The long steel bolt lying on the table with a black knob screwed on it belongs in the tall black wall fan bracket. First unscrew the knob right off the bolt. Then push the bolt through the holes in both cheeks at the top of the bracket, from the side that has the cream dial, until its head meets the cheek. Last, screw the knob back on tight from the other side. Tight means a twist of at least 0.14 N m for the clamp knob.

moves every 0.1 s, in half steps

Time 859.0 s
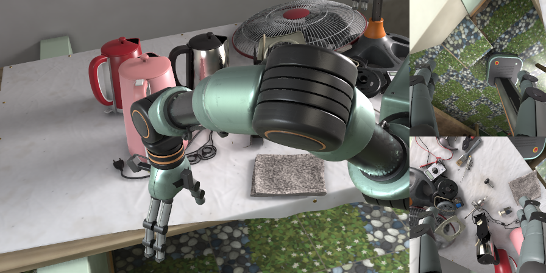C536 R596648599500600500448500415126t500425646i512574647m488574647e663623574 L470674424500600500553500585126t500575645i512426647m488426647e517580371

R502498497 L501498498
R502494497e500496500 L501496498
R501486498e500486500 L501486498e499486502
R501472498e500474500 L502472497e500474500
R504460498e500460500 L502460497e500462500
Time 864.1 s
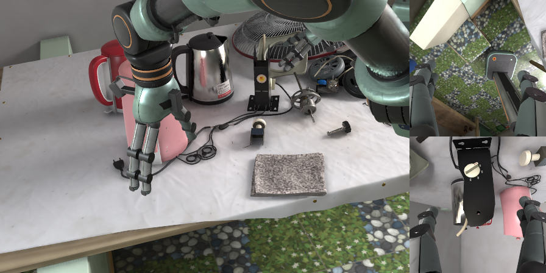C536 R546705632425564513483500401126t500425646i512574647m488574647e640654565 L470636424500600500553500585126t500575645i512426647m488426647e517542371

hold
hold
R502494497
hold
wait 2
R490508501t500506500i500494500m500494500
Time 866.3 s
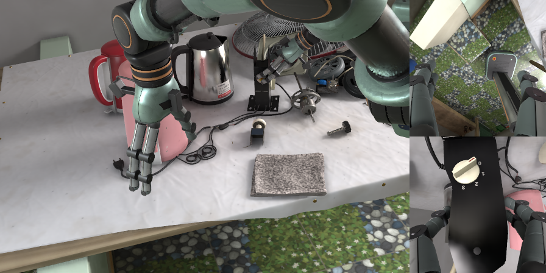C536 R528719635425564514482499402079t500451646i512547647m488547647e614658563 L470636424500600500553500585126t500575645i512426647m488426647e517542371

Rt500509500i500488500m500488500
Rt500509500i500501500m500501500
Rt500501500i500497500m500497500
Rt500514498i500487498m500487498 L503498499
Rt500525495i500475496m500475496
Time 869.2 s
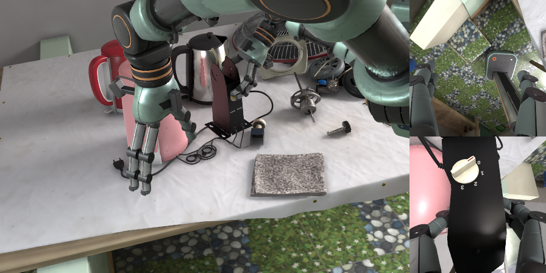C536 R497693567437564457556500417067t500458645i512541647m488542647e598667546 L470636424500600500553500585126t500575645i512426647m488426647e517542370

R457506403500468500500
R457506403500468500500
R457508405500468500500
R460514409499470502500
R467532428499476502500
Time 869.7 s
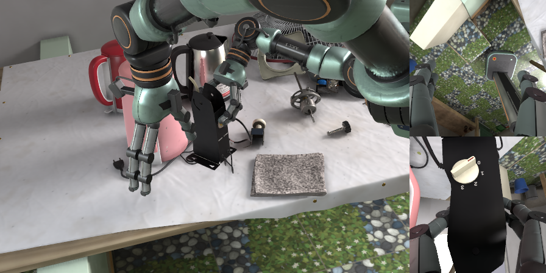C536 R485697541453564440578500438067t500458645i512541647m488542647e580665534 L470636424500600500553500585126t500575645i512426647m488426647e518542370

R479552450500482500500
R491564476
R500568493
R503556502501500503500
R505538503
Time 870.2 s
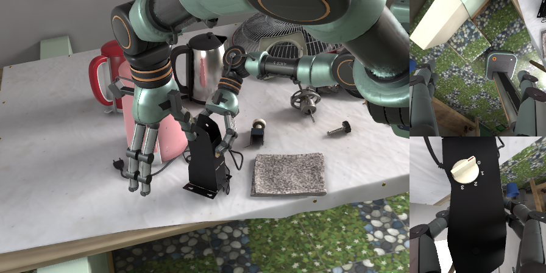C536 R482714533458564436583499445067t500458645i512541647m488542647e575661532 L470636424500600500553500585126t500575645i512426647m488426647e518542370

R504516500
hold
hold
hold
hold
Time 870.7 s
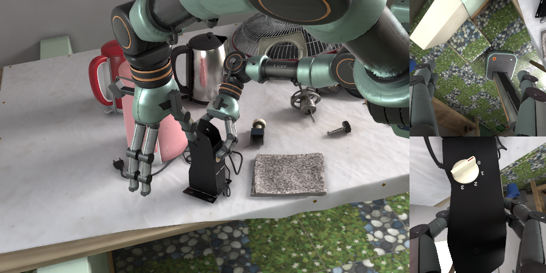C536 R482717533457564436583500444067t500458645i512541647m488542647e574661532 L470636424500600500553500585126t500575645i512426647m488426647e518542370

R503496502
hold
hold
R504492500
hold
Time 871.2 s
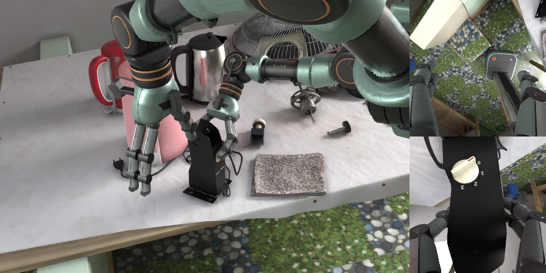C536 R482717534457564436583500444067t500458645i512541647m488542647e574661532 L470636424500600500553500585126t500575645i512426647m488426647e517542370

hold
hold
R504496500
R503498502
R503500499
R503502499
